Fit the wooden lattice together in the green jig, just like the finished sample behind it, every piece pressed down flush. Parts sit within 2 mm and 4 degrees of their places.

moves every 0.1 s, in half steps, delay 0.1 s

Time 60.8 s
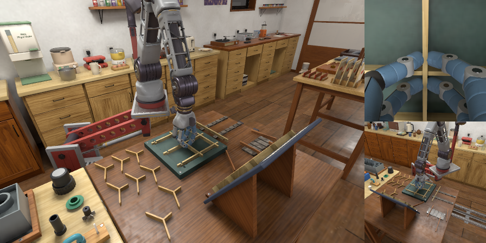C530 R500624420499600499576502565000t518492646i518509646m482507646r482491646e477482465

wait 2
R500502500t500508496i500489495m500488494r500511495
Rt500501499i500498499m500498499r500502499
R500504500t500499500i500501500m500501500r500499500
hold
R500502500t500499500i500501500
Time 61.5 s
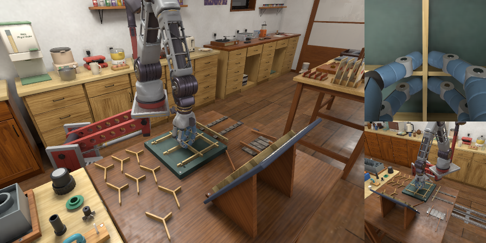C530 R500624420499600499576502565004t518491646i518510646m482509646r482489646e477482465

Rt500499500m500501500r500499500
R500496500t500496500i500504500m500504500r500496500
R500492500t500493500i500507500m500509500r500492500
R500480500r500494500
R502472501t500496500m500505500
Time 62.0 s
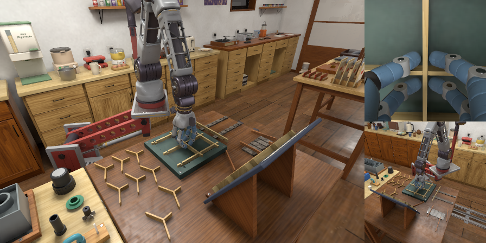C530 R500624420499600499576502565012t518486646i518514646m482513646r482486646e477482465

R514464513
R530462527
R556474553
R576492572502502499500
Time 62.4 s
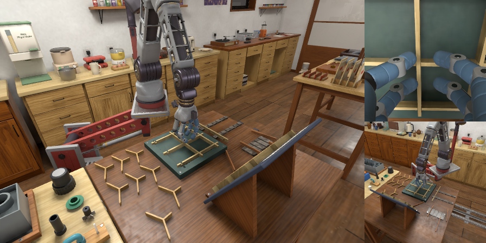C530 R503617423499600499576502565019t518482646i518518646m482518646r482482646e476478472

R587500584
R585502584501502498500
R579514578501502498500
R568528566
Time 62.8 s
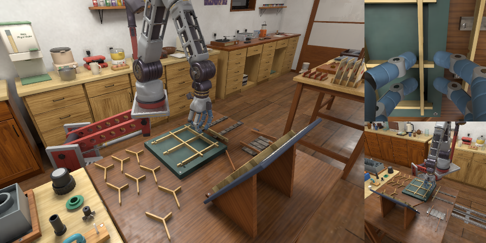C530 R520616439499600499577501564020t518482646i518518646m482518646r482482646e483477480

R550534546502502499500
R529530529
R514518513
hold
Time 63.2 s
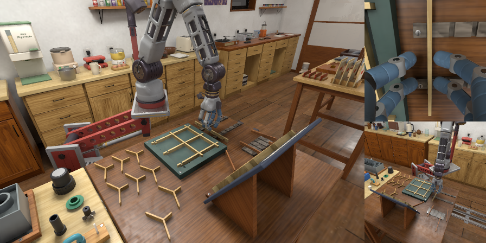C530 R531621449499600500578501563020t518482646i518518646m482518646r482482646e492480482

hold
hold
R500514500t500503500i500497500m500497500r500503500
R500528500t500504500i500496500m500495500r500504500
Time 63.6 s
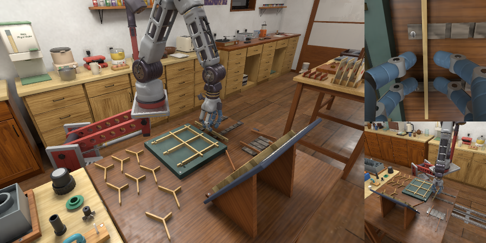C530 R531622450500600500578500563020t518482646i518518646m482518646r482482646e493480481

R500526500t500504500r500504500
R500514500t500504500i500496500m500495500r500504500
R500506500t500504500i500496500m500495500r500504500
R500504500t500504500i500496500m500495500r500504500
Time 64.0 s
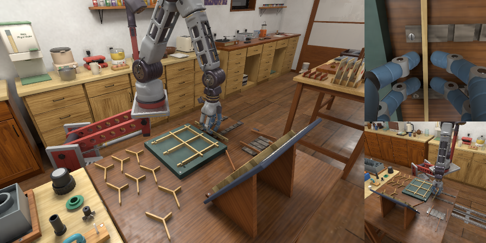C530 R531627450500600500578500563011t518487646i518514646m482513647r482486646e496482479

Rt500504500i500496500m500495500r500504500
Rt500504500i500496500m500495500r500504500
Rt500499500i500498500m500500499r500500501
Rt500504498i500493497m500492496r500507497
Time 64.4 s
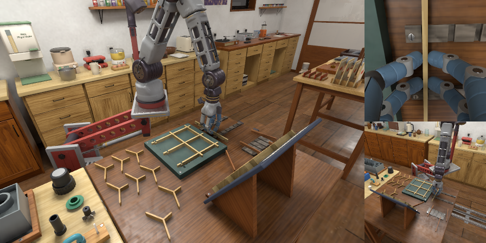C530 R531627450500600500578500563003t518491647i518510647m482509648r482490647e496482479

R500498500t500510495i500486493m500484492r500514493
R500482500t500514493i500482490m500480490r500520489
R498462499i500483491r500519490
R488438487r500518491
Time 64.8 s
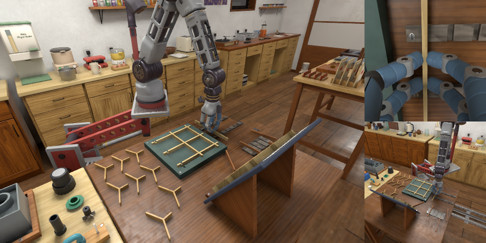C530 R531625450500600500578500563001t518492646i518508645m482508646r482491646e495482480

R472428473i500483492
R447450450
R425482431
R414500422
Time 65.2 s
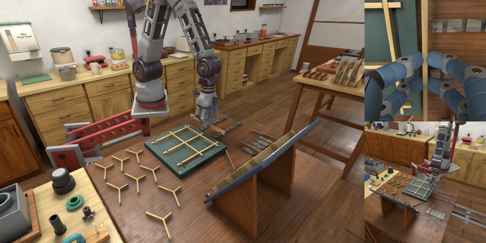C530 R523613443500600500578500563001t518492646i518508646m482508646r482491646e484476484

R412500422
R414500422
R414500420
R412502421
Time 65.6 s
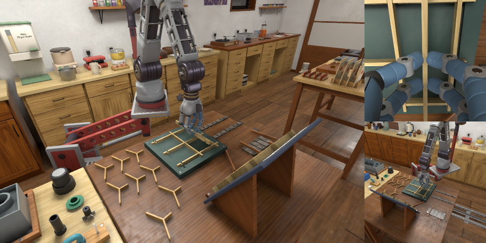C530 R505613426500600500578500563001t518492646i518508646m482508646r482491646e476476476

R414502422
R423512430498500501500
R434524439
R453526457
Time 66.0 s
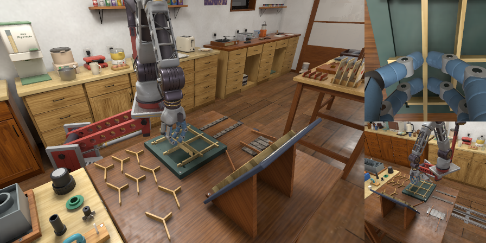C530 R488615411500600500578500563001t518492646i518508646m482508646r482491646e469479467

R472522474
R487512489
R495506495
hold
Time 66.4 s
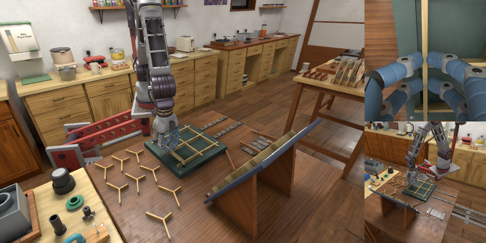C530 R482619406500600500578500563001t518492646i518508646m482508646r482491646e466482461

hold
hold
hold
R502504499499498502500
R502506499
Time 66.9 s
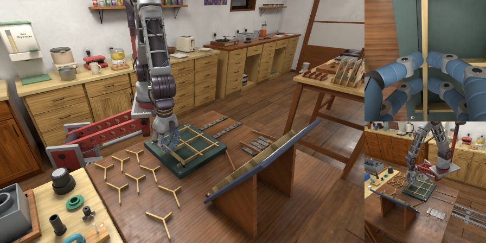C530 R482619406500600500578501563001t518492646i518508646m482508646r482491646e466482461

R502508501501498502500
R501508502499500502500
R501510502496500507500
R501510502494500510500
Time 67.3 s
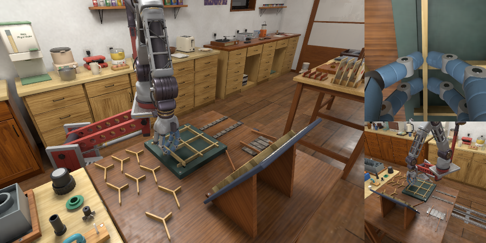C530 R482621406497600498577503564001t518492646i518508646m482508646r482491646e467482460

R501510502494500510500
R502508501496498507500
hold
R500502500498498501500
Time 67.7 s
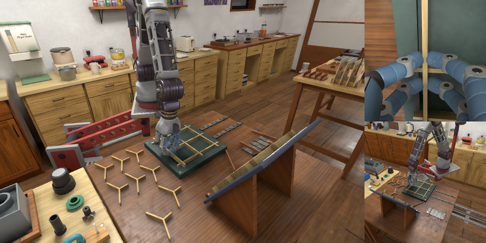C530 R483622406491600495576510564001t518492646i518509646m482508646r482491646e470483460

R500502500
R502502499
R504502499499502498500
R502502499501502496500
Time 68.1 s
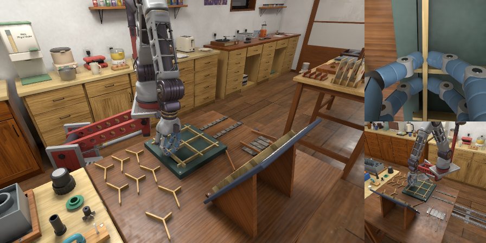C530 R483623406491599494576510564001t519492646i518509646m482508646r482491646e470483460

R498504499506502490500
R495504497509500487500
hold
R498500501503500497500
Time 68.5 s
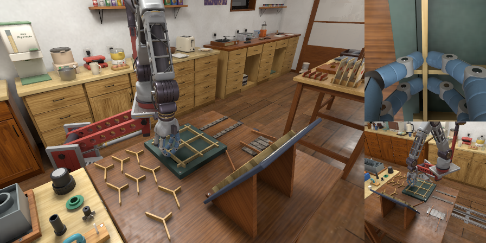C530 R482623406498600498577503564001t519492646i518508646m482508646r482491646e468484459

R500500500
hold
hold
R500502500t500510495i500486493m500485493r500516492
R500504500t500504498i500494497m500493497r500507497
